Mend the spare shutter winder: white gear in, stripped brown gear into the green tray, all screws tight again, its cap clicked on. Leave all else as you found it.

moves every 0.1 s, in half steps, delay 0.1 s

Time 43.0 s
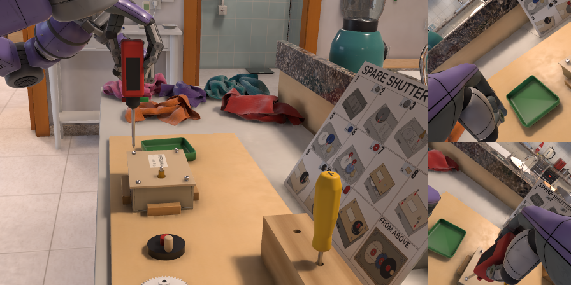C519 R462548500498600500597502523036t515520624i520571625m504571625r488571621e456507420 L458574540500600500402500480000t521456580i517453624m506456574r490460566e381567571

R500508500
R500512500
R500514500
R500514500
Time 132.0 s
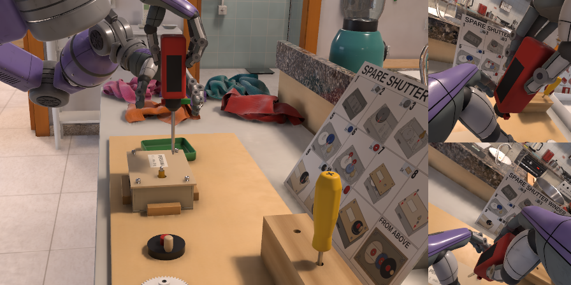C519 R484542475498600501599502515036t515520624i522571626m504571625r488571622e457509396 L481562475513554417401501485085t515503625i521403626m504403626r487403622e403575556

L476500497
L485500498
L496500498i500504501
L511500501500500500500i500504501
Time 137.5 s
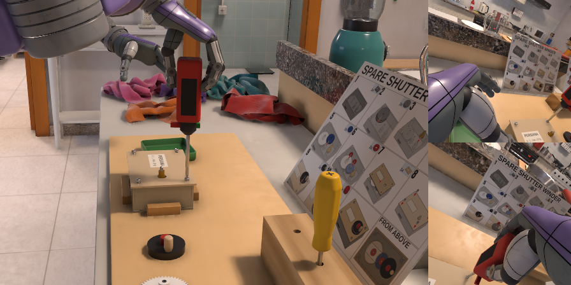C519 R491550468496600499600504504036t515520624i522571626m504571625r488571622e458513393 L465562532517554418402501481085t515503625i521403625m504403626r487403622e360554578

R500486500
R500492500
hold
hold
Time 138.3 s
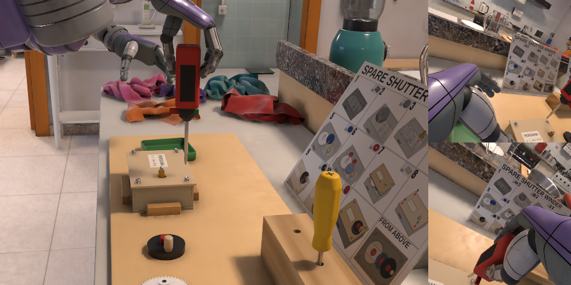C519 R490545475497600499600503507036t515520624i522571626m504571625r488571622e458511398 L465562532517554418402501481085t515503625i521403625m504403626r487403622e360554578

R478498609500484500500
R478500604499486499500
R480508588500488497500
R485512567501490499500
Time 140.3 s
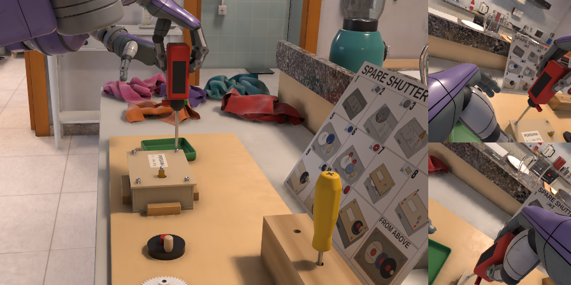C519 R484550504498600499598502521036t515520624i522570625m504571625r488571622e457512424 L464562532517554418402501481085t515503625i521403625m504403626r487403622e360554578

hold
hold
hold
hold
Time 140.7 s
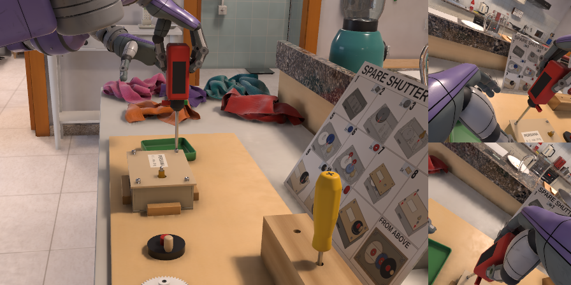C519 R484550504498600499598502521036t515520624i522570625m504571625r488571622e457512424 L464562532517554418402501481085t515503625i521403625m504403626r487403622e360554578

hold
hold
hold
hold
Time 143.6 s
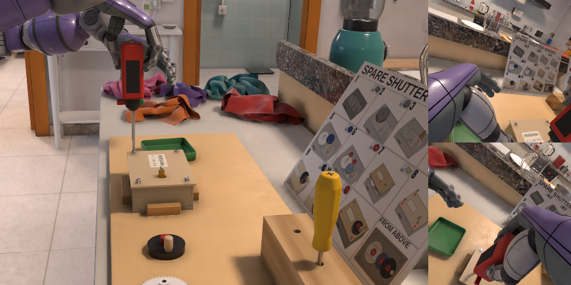C519 R462550500497600499598503521036t515520624i522571626m504571625r488571622e456505421 L465562532517554418402501481085t515503625i521403625m504403626r487403622e360554578

hold
hold
hold
hold
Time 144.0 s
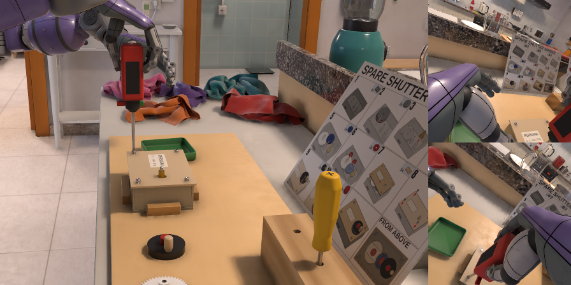C519 R462550500498600499598502521036t515520624i522570625m504571625r488571622e456506421 L464562532517554418402501481085t515503625i521403625m504403626r487403622e360554578

hold
hold
R500512500
hold
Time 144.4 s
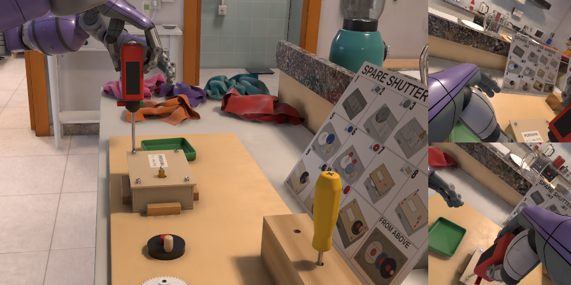C519 R462550500498600499598502521036t515520624i522570625m504571625r488571622e456506421 L464562532517554418402501481085t515503625i521403625m504403626r487403622e360554578

hold
hold
hold
hold
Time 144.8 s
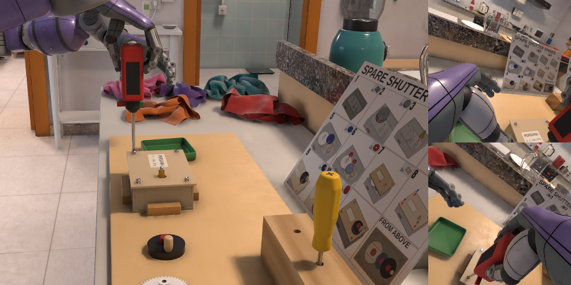C519 R462550500498600499598502521036t515520624i522570625m504571625r488571622e456506421 L464562532517554418402501481085t515503625i521403625m504403626r487403622e360554578

hold
hold
R500502497
R500494497
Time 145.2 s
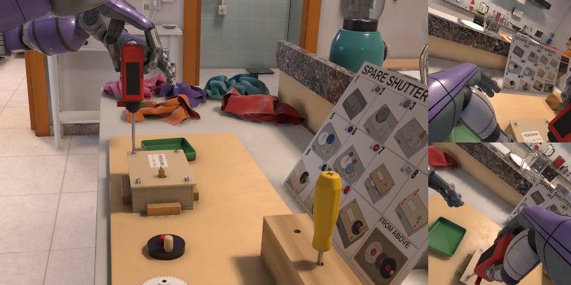C519 R462551500498600499598502521036t515520624i522570625m504571625r488571622e456506421 L465562532517554418402501481085t515503625i521403625m504403626r487403622e360554578

R500488500501500501500
R500482500 L500500500
R500484500
hold
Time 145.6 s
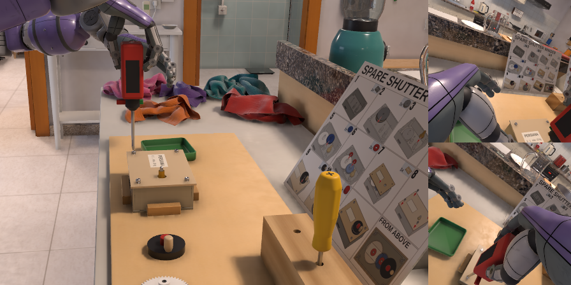C519 R462549500497600500598503521036t515520624i522571626m504571625r488571622e456505420 L465562532517554418402501481085t515503625i521403625m504403626r487403622e360554578

hold
hold
R506486473500502500500
R511476444500506500500
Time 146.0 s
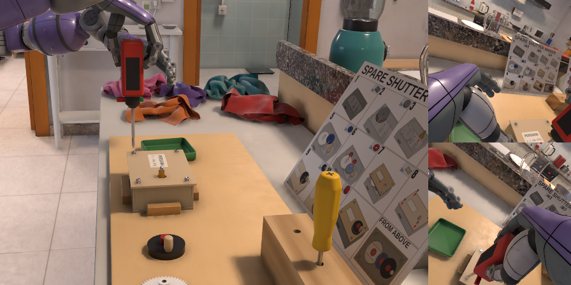C519 R462547498497600500598503521036t515520624i522571626m504571625r488571622e456504419 L465563532517554417402501481085t515503625i521403625m504403626r487403622e360554578

R517480414500512500500
R519492399499514501500
R524498392499516501500
R524500392499516501500
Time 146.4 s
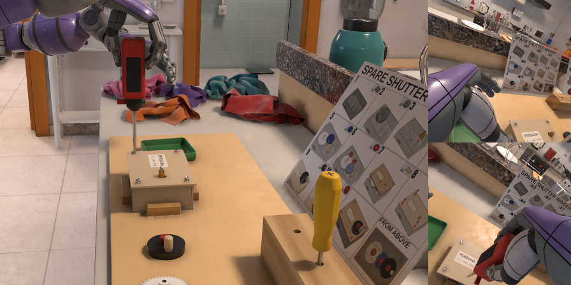C519 R466545481497600500599503513036t515520624i522571626m504571625r488571622e456504406 L465562532517554417402501481085t515503625i521403625m504403626r487403622e360554578

R518508413500512500500
R513514434500508500500
R506510465
R502502490497502500500t501543482i498475492r501493498
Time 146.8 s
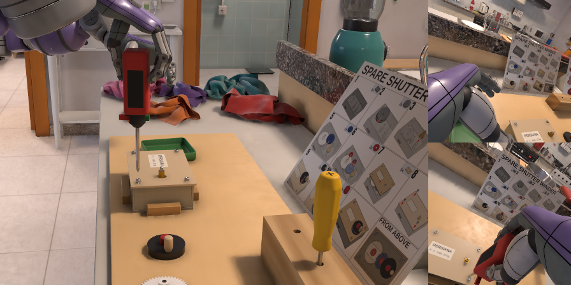C519 R470547464497600501600503505036t515520624i522571626m504571625r488571622e455507388 L465562532517554418402501481085t515503625i521403625m504403626r487403622e360554578

hold
hold
R501500499
R502504496
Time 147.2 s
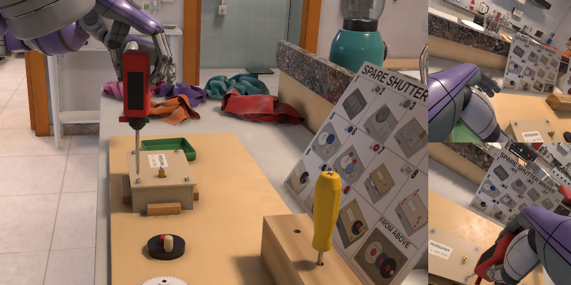C519 R470547463497600500600503504036t515520624i520571626m504571625r488571622e455508387 L465562532517554418402501481085t515503625i521403625m504403626r487403622e360554578

R500506497
R500506500
R500508500
R500512500
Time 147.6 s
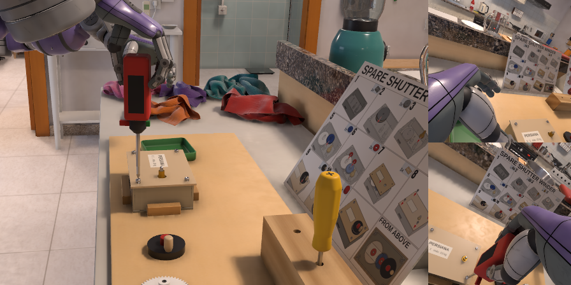C519 R470549463497600500600503504036t515520624i520571626m504571625r488571622e455508387 L465562532517554418402501481085t515503625i521403625m504403626r487403622e360554578

R500514500
R499518499
Rr501494499
hold
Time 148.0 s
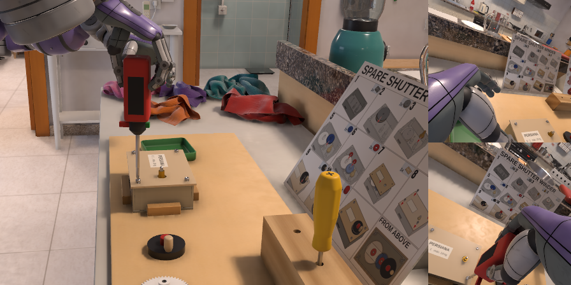C519 R470550463498600500600502504036t515520624i520571626m504571625r488571622e455509387 L464562532517554418402501481085t515503625i521403625m504403626r487403622e360554578

R501518499
hold
hold
hold
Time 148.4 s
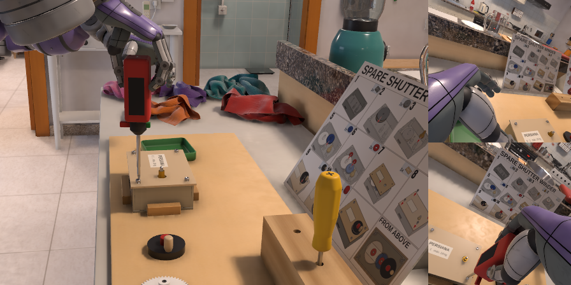C519 R470550463498600500600502504036t514520624i520571625m504571625r489571622e455509387 L464562532517554418402501481085t515503625i521403625m504403626r487403622e360554578

hold
hold
hold
hold
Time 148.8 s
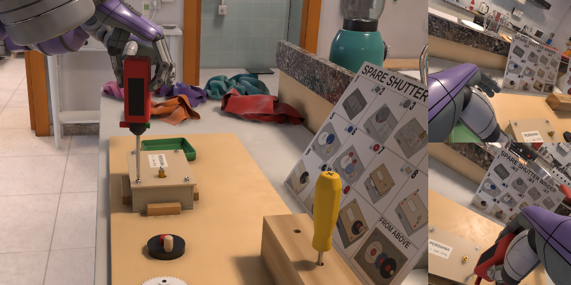C519 R470550463498600500600502504036t514520624i520571625m504571625r489571622e455509387 L464562532517554418402501481085t515503625i521403625m504403626r487403622e360554578

hold
hold
hold
R501504499
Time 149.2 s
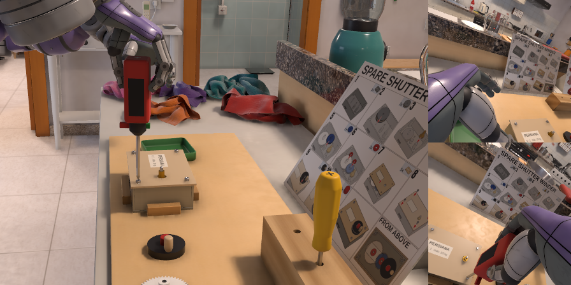C519 R470550463498600500600502504036t514520624i520571625m504571625r489571622e455509387 L464562532517554418402501481085t515503625i521403625m504403626r487403622e360554578

R499494499
R500486500
R500478500e494484500
R499482501e496486501
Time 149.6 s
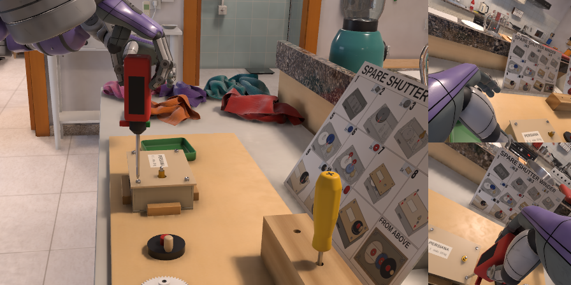C519 R470548463497600500600503504036t514520624i520571626m504571625r489571622e455509387 L465562532517554418402501481085t515503625i521403625m504403626r487403622e360554578

Re499494499
R500498500
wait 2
Rt504543483i501475492r500493498
R501500501
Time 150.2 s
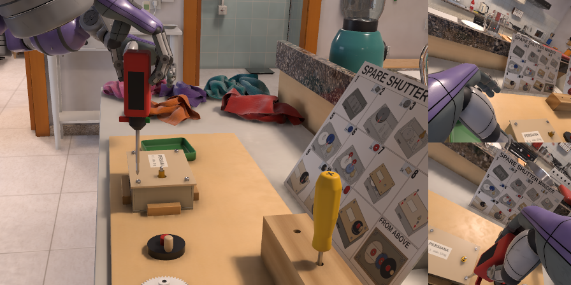C519 R470547463497600500600503504036t514520624i520571626m504571625r489571622e455507387 L465562532517554418402501481085t515503625i521403625m504403626r487403622e360554578

R503504503
R501506504
R500504503
R499506501
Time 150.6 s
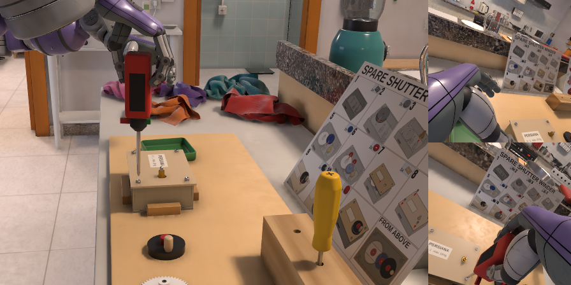C519 R470548463497600500600503504036t515520624i522571626m504571625r488571622e455508387 L465562532517554418402501481085t515503625i521403625m504403626r487403622e360554578

R499510499
R499514499
R500514500
R500510500
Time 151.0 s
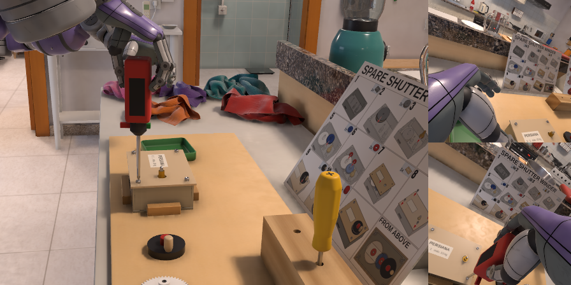C519 R470550463497600500600503504036t515520624i522571626m504571625r488571622e455509387 L465562532517554418402501481085t515503625i521403625m504403626r487403622e360554578

R500510500
hold
hold
hold
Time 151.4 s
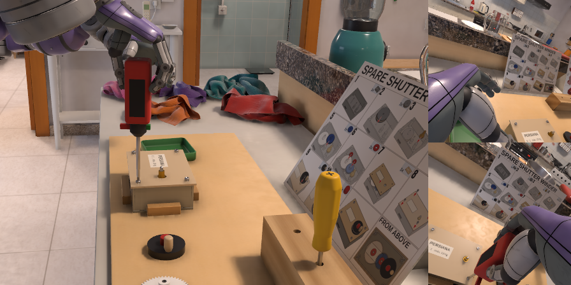C519 R470551464497600500600503504036t515520624i522571626m504571625r488571622e455509387 L465562532517554418402501481085t515503625i521403625m504403626r487403622e360554578

hold
hold
hold
hold
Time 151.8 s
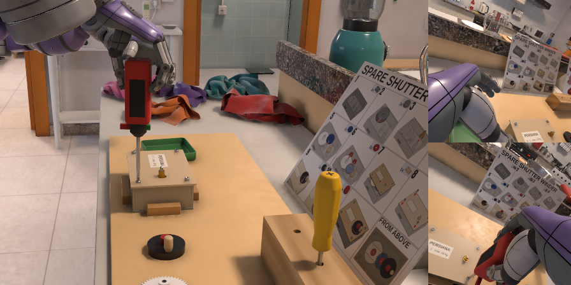C519 R470551464497600500600503504036t515520624i522571626m504571625r488571622e455509387 L465562532517554418402501481085t515503625i521403625m504403626r487403622e360554578

hold
hold
hold
hold
